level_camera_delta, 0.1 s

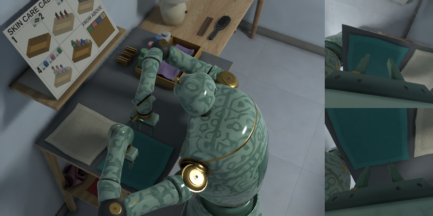R -63 1379 933, 0 100 0, -89 0 45, 50. L -143 1375 771, -1 100 1, -89 -1 45, 50. Base. Camera 1481, 1 79 61, 100 -1 0

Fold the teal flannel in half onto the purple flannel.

R500531500500500500500 L499531501500500500500 B500500500
